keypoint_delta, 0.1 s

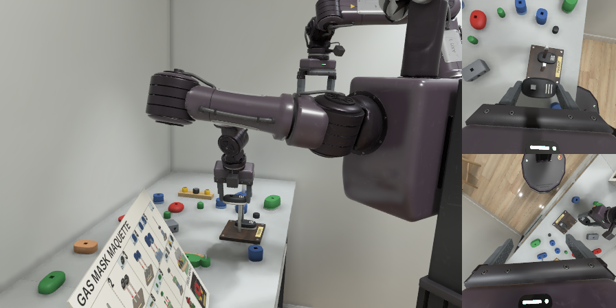R 264 93 1194, 0 100 0, -84 0 -53, 110. L 24 385 1093, 6 91 41, 99 0 -14, 71. Base. Camera 536, 1 22 97, 100 -3 0

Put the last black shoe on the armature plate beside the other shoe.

R500500500 L517497510496500499517500504 B500500500
